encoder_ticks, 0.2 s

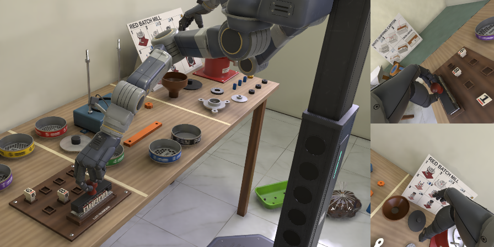R joints 13 43 -5 99 8 -104 -3, 553 -248 251, 0 0 -100, 100 0 0, 96, tips 15 -12 123, 21 106 124, 4 106 125, -13 107 122, -28 104 102. L joints -8 68 108 107 -49 -45 -24, 283 549 94, 0 0 -100, -3 -100 0, 21, tips 14 -28 124, 24 -65 125, 6 -62 124, -10 -43 56, -22 -42 51. Torso joints 628. Base. Camera -370 1111 742, 49 -73 -48, -81 -59 7
2192,2532,1987,3171,2144,865,2018,96,15,-12,123,21,106,124,4,106,125,-13,107,122,-28,104,102,1957,2822,3279,3268,1493,1532,1776,21,14,-28,124,24,-65,125,6,-62,124,-10,-43,56,-22,-42,51,628,0,0,2048

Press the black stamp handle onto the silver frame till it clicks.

2192,2532,1987,3171,2144,865,2018,96,15,-12,123,21,106,124,4,106,125,-13,107,122,-28,104,102,1958,2825,3274,3270,1489,1528,1775,6,16,-42,120,23,-57,124,6,-57,122,-10,-43,56,-22,-42,51,628,0,0,2048
